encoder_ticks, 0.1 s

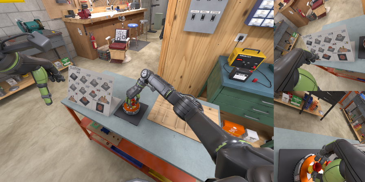R joints 62 15 -48 47 84 -89 -82, 564 -100 115, 0 0 -100, -24 97 0, 24, tips 15 28 124, 24 67 126, 6 66 125, -10 41 64, -21 39 57. L joints 103 53 -66 122 81 -101 65, 424 193 427, 0 0 -100, -100 0 0, 96, tips 15 12 123, 21 -106 124, 4 -106 125, -13 -107 122, -28 -104 102. Torso joints 462. Base. Camera 105 -18 657, 72 -17 -67, -22 -97 0
2753,2219,1506,2588,3004,1039,1111,24,15,28,124,24,67,126,6,66,125,-10,41,64,-21,39,57,3222,2650,1301,3436,2965,894,2791,96,15,12,123,21,-106,124,4,-106,125,-13,-107,122,-28,-104,102,462,0,0,2048

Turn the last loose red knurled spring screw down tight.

2755,2217,1506,2583,3003,1040,1109,24,15,29,124,23,66,126,6,66,125,-10,41,65,-21,39,59,3222,2650,1301,3436,2965,894,2791,96,15,12,123,21,-106,124,4,-106,125,-13,-107,122,-28,-104,102,462,0,0,2048
